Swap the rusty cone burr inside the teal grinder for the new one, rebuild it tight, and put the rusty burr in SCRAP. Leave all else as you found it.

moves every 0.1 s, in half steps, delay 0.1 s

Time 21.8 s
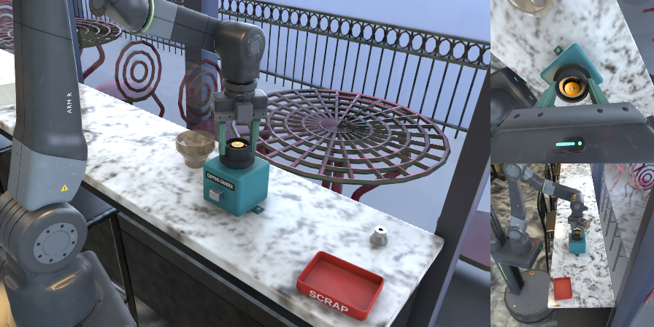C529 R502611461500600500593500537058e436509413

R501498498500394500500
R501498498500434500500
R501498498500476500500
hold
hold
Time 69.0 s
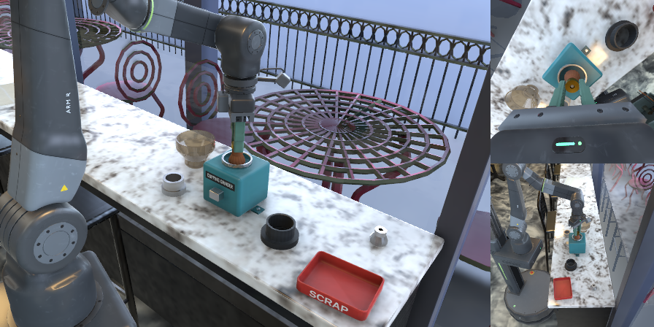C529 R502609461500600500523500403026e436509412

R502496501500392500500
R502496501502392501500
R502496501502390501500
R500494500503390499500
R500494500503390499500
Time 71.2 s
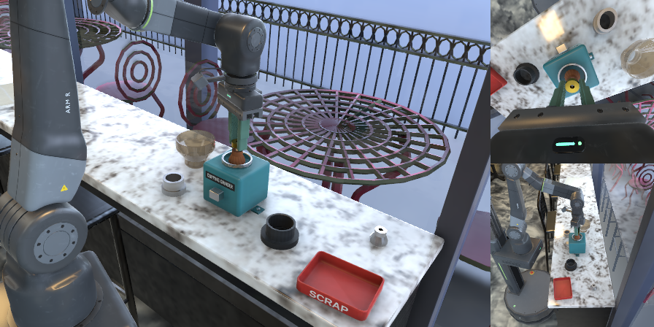C529 R502608461500600500451500587026e435509412

R500480500
R499474497
R501476498
R509484497500504500500
R525494495500512500500
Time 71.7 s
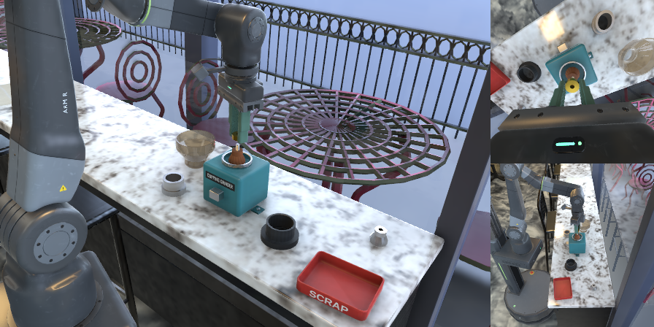C529 R503603461500600500451500587026e434509410

R545506489500520500500
R561516486500528500500
R572526485500532500500
R574532486500534500500
R572538485500536500500
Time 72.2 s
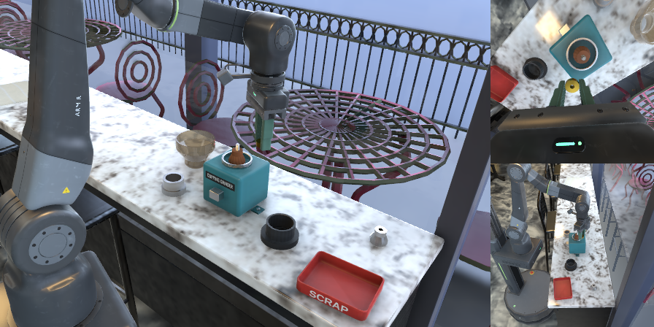C529 R517607459500600500473500596026e442511415

R568542484501536498500
R564548485501536498500
R559554485501536498500
R554562488500536500500
R545566489500534500500
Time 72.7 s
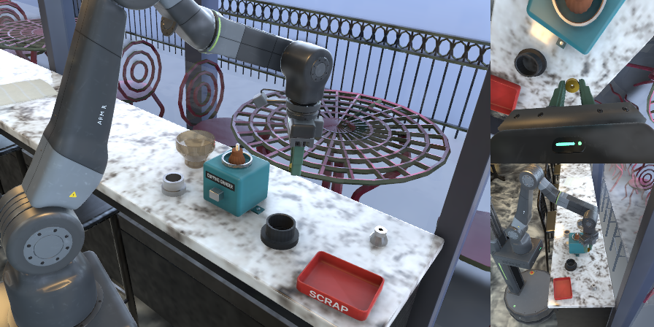C529 R535620455500600500506500600026e458517422

R534568492499532497500
R521566494499530497500
R509560497500522500500
R503548499500514500500
R498534499
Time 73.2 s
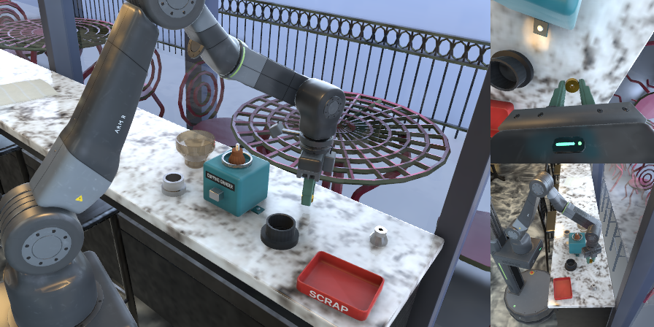C529 R543638454500600500531500595026e471525428

R496524499
hold
R498502499
hold
hold
R498500499500500500520
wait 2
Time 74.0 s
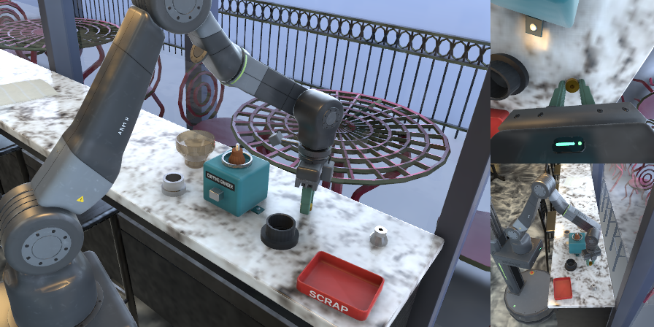C529 R542642454500600500533500594026e473527429

hold
hold
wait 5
R498496499
hold
hold
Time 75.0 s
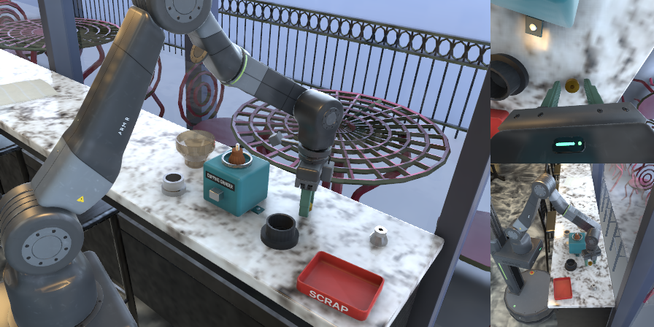C529 R542642454500600500533501594046e473527429

hold
R498478499
R496454501503506499500
R489428501506534494500
R480414502512566489500
R467408504518586489500
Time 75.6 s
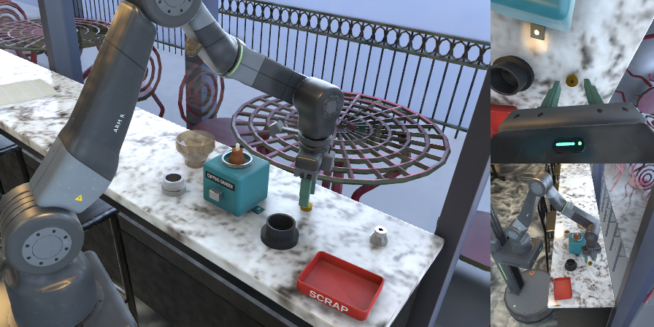C529 R542633454502600502542498591046e468523426

R454410506523594488500
R441416506526596491500
R432422508529596495500
R426432508532596498500
R420440508536596499500
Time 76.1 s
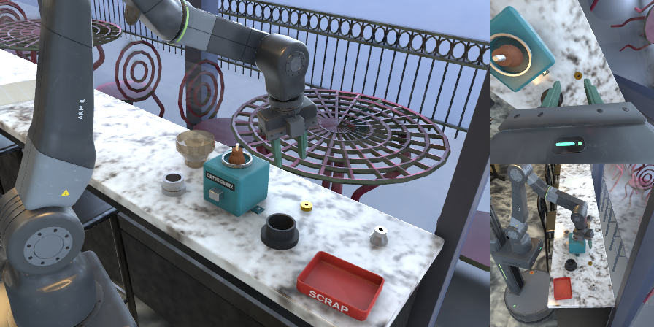C529 R529610456518597515594479526046e444511412

R413452510539594502500
R409464509542590505500
R415482509540580506500
R428498508536566507500
R453512510527548507500
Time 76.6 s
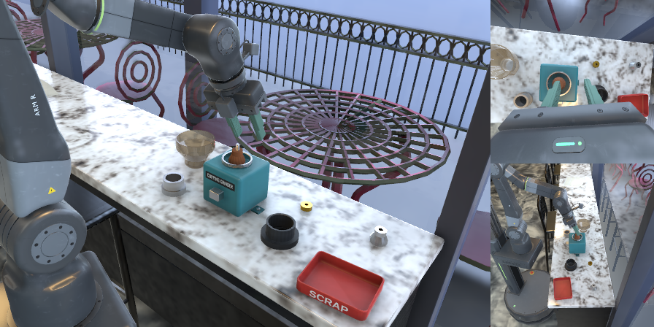C529 R506599458534590527580487442046e419507393

R478522510520530504500
R501538511510514503500
R513550512
R515546511
R510534507500500500460
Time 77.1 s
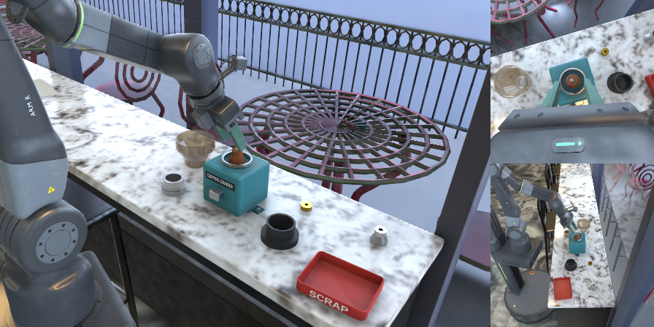C529 R501607461538587531563500422046e418507393

R503516503500500500460
R500504500500500500460
R500498500
R500500500500500500475
hold
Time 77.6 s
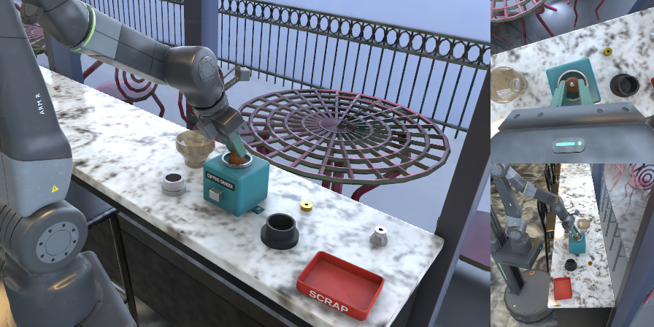C529 R502611462538587531563500422023e422507397

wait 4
R500486500
R500474500
R500460500
R500452500
R498442499
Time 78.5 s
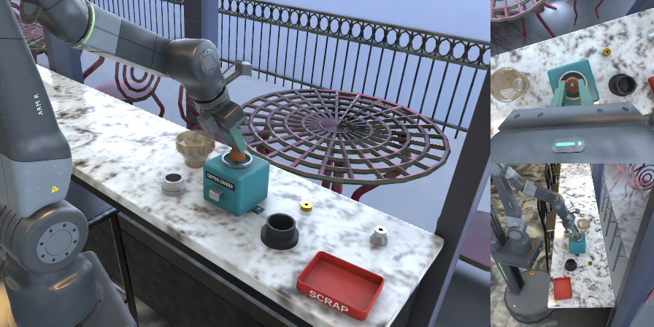C529 R503607462537588530563500422023e420507395

R498444499
R498450499
R499458497
R505476485500504500500
R519504474500508500500
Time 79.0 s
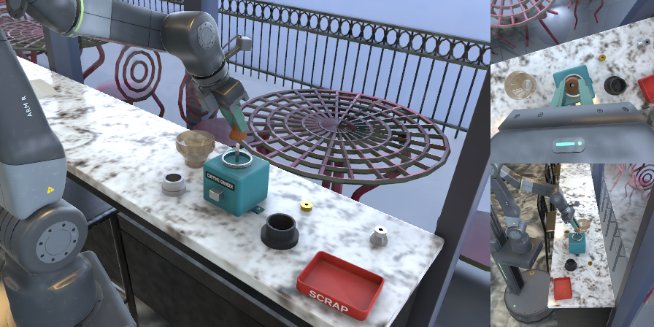C529 R503596461538587531563500422023e416507390

R532516458500512500500
R545518439500518500500
R552518424500522500500
R556524417498522499500
R558526416498524499500
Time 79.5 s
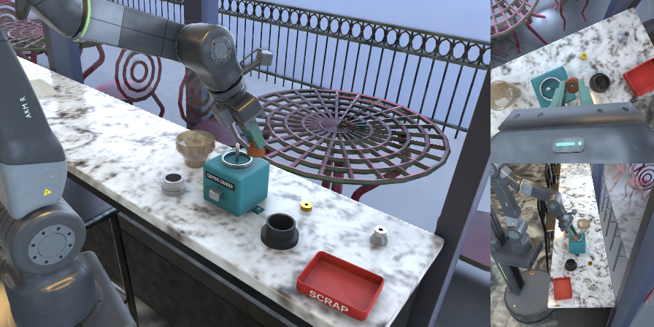C529 R514600447542587526551501414023e416507392

R558528416500524500500
R558530416500524500500
R559530414498524499500
R558532416498526499500
R556532417498526499500
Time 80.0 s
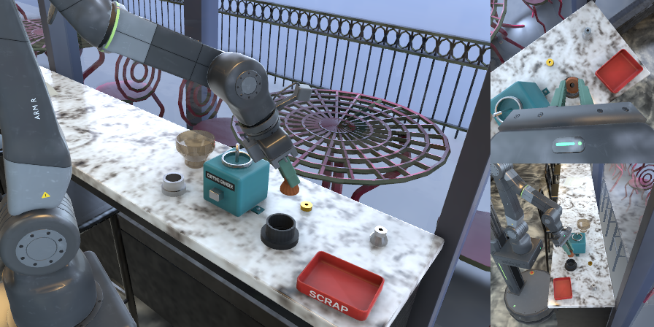C529 R530608425546587516531500405023e425507398

R556534417500524500500
R556534417500524500500
R555538419498524499500
R552538424498524499500
R542538436500520500500
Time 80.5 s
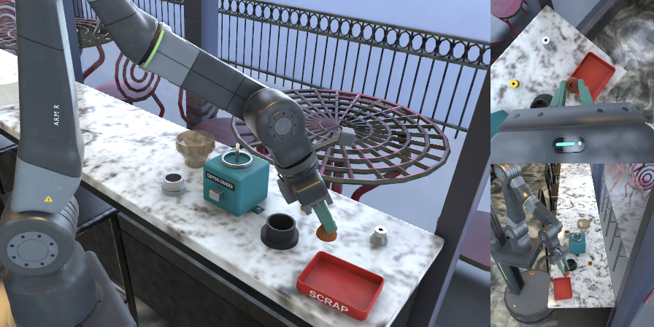C529 R545617403548587505510500400023e442509400

R533534450501516498500
R518530470499510497500
R506524487498506499500
R499512496
R498502499
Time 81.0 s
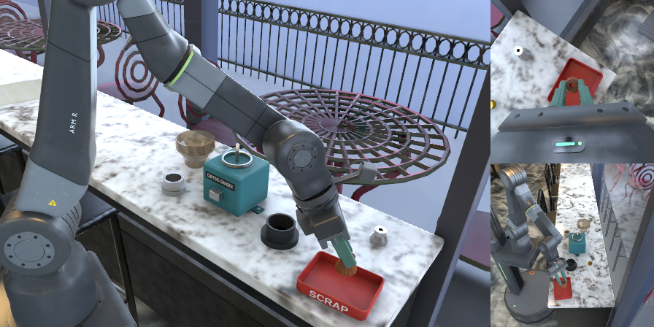C529 R552626394549587499499500400023e454512400

hold
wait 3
R498512499
R498528499
R498536499
R497534501
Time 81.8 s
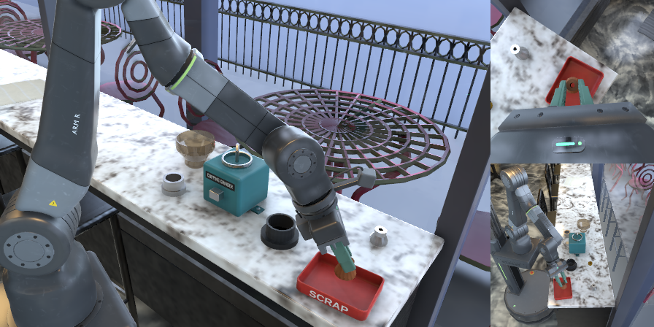C529 R552629394549587499499500400023e457513401

R497528501
R497520501
R498508499
hold
hold
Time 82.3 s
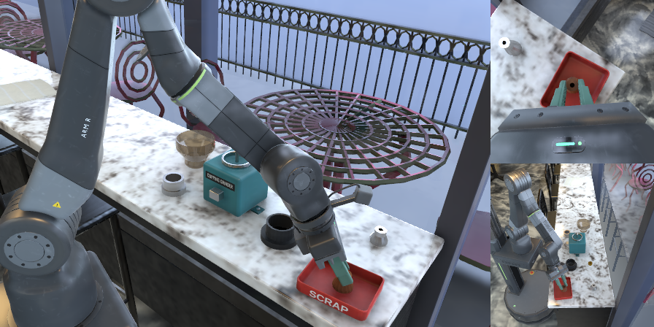C529 R552635394549587499499500400023e462515401

hold
R497500501500500500523
hold
hold
hold
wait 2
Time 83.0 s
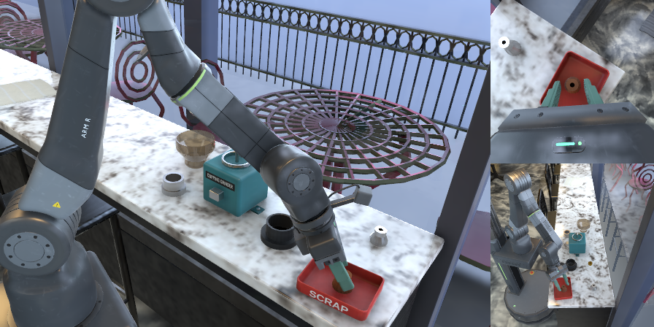C529 R552636394549587499499500400046e462515401

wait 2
R489484501
R481468500
R477462501
R480466502
R494472513500498500500
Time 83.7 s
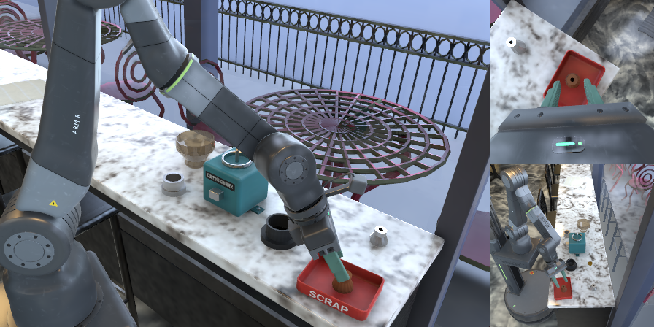C529 R548630394549587499499500400046e456513401

R509480526500496500500
R527488546501492498500
R543490562501488498500
R552492573501486498500
R557494579501486498500
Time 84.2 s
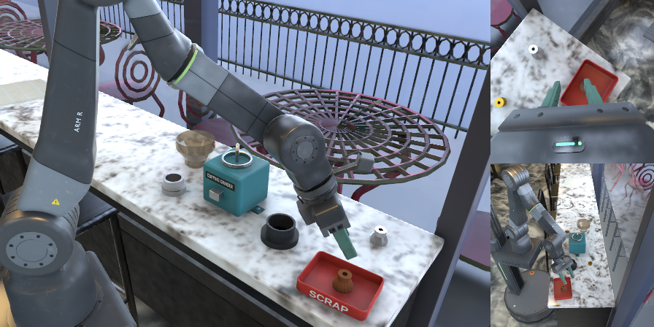C529 R555625405550587503506500400046e455513403

R559498580501486498500
R558500575501486496500
R549502562501486496500
R539504548501490498500
R526508531501494498500
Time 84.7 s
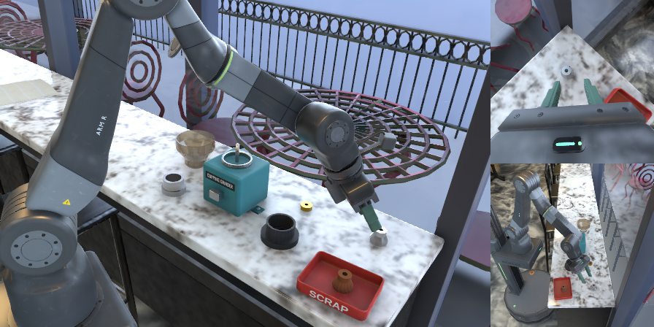C529 R569626424551586509518500402046e466518410

R516512516501496498500
R507508504
hold
hold
hold
hold
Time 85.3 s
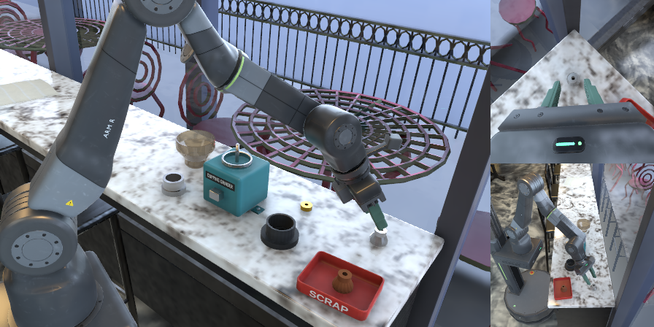C529 R573628427551585511520500402046e470521413

R504508501
R510520501
R515530500
R516532501
R512526502
R508518501
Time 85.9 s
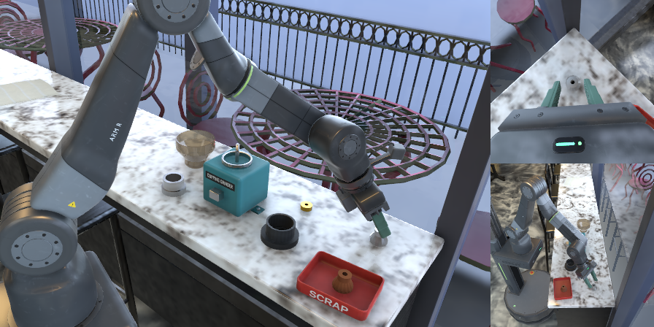C529 R576634427551585511520500402046e476524414

R503508499
hold
hold
R497498501500500500460
R497498501500500500460
R497498501500500500460
